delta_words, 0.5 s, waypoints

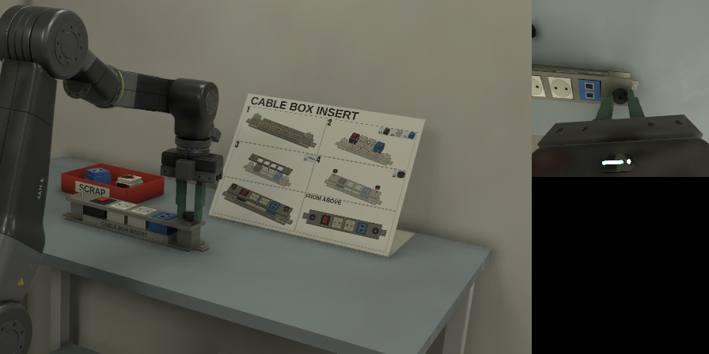R -116 434 1384, 0 100 0, 96 0 -29, 24. Base. Camera 1352, 2 24 97, 100 -8 0

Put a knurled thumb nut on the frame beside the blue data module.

R left 1 down 1 away 1 cw 66 close 24 B500500500
